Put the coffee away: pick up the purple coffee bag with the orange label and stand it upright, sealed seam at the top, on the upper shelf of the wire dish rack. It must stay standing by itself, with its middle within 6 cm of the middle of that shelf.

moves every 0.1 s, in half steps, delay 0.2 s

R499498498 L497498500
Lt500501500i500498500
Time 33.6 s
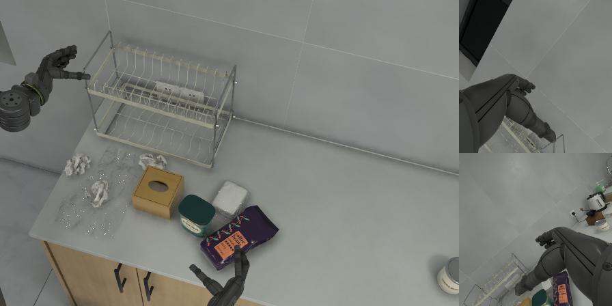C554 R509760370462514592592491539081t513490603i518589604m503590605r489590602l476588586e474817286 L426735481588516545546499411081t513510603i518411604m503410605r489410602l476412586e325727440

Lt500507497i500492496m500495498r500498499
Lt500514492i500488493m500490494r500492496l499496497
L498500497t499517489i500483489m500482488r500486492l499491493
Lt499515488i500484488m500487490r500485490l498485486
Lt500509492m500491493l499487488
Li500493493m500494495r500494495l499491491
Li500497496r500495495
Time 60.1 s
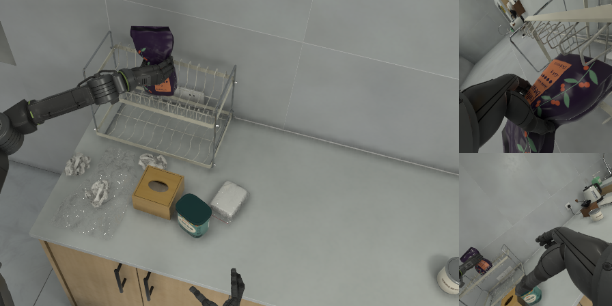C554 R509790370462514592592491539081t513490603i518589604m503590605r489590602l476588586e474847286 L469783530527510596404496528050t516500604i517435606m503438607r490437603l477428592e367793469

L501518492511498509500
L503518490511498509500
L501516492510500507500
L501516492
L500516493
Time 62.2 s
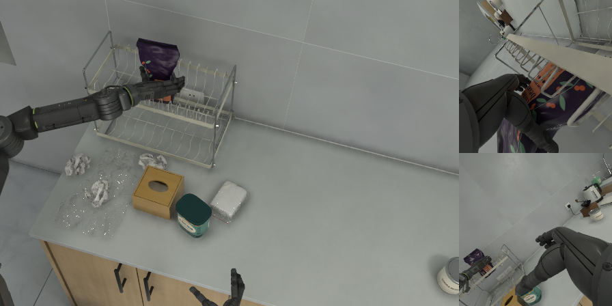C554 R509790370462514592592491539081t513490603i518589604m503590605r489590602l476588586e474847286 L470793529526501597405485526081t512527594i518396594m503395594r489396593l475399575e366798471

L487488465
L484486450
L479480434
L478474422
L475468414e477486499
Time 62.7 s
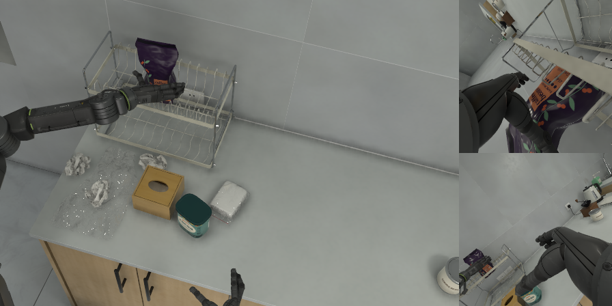C554 R509790370462514592592491539081t513490603i518589604m503590605r489590602l476588586e474847286 L468791522526501596405485526081t513531589i517390589m503389590r489389588l474396571e363798471

L474464413
L474462415
L477462423
L480464431
L483470443
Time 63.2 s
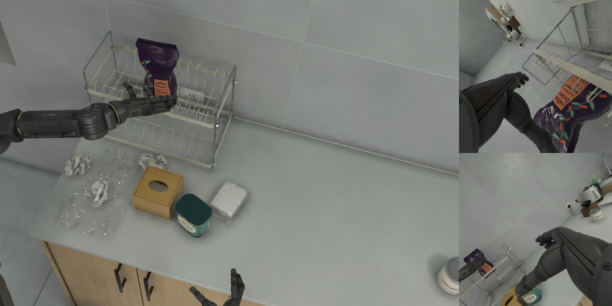C554 R509790370462514592592491539081t513490603i518589604m503590605r489590602l476588586e474847286 L463785505526501596405485526081t513531589i517390589m503389590r489389588l474396571e358796471

L488478462
hold
hold
hold
hold
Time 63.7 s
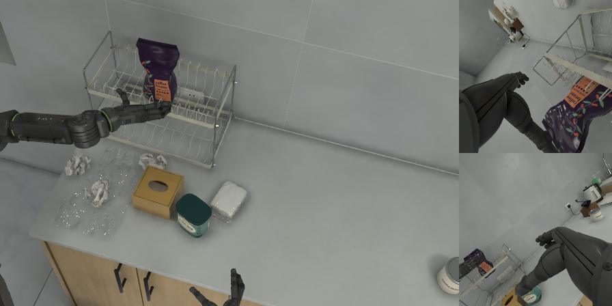C554 R509790370462514592592491539081t513490603i518589604m503590605r489590602l476588586e474847286 L461780496526501597405485526081t513531589i517390589m503389590r489389588l474396571e357794470

hold
hold
hold
hold
hold
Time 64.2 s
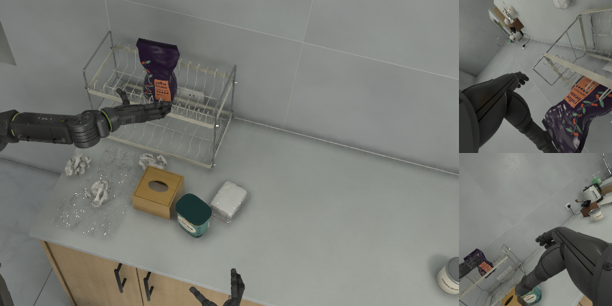C554 R509790370462514592592491539081t513490603i518589604m503590605r489590602l476588586e474847286 L461780496526501597405485526081t513531589i517390589m503389590r489389588l474396571e357794470

hold
hold
hold
hold
hold
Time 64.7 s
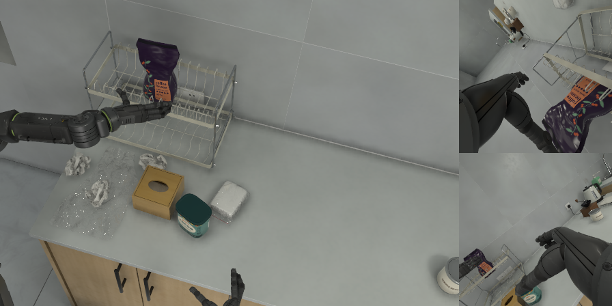C554 R509790370462514592592491539081t513490603i518589604m503590605r489590602l476588586e474847286 L461780496526501597405485526081t513531589i517390589m503389590r489389588l474396571e357794470

done
